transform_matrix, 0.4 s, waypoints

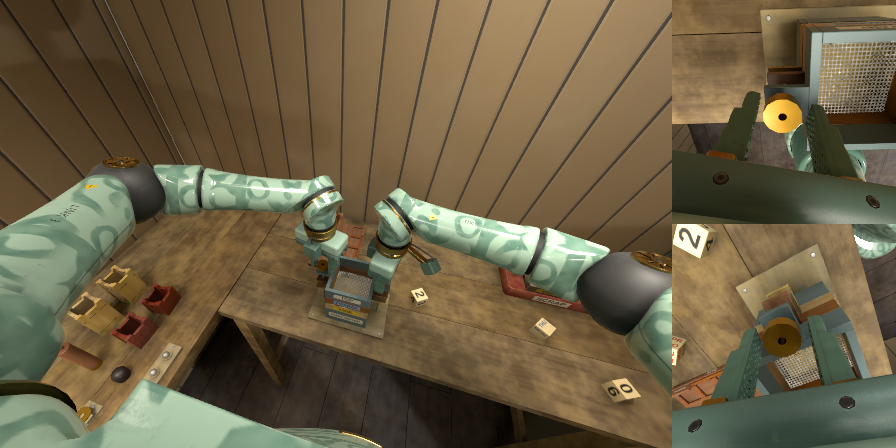R 446 4 1025, 0 0 -100, -97 24 0, 40. L 447 154 1025, 0 0 -100, -26 -96 0, 40. Base. Camera 103 22 1535, 68 19 -71, 28 -96 0
right matrix: -0.241 -0.971 -0.004 0.446 -0.971 0.241 -0.004 0.004 0.005 0.003 -1.000 1.025; gripper: 0.040
left matrix: 0.964 -0.265 -0.002 0.447 -0.265 -0.964 -0.003 0.154 -0.001 0.004 -1.000 1.025; gripper: 0.040
base: 0.000 0.000 0.000

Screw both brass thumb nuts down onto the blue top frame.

right matrix: 0.658 -0.753 -0.001 0.446 -0.753 -0.658 -0.003 0.004 0.001 0.002 -1.000 1.025
left matrix: 0.770 0.638 0.000 0.447 0.638 -0.770 -0.005 0.155 -0.003 0.004 -1.000 1.024
base: 0.000 0.000 -0.001
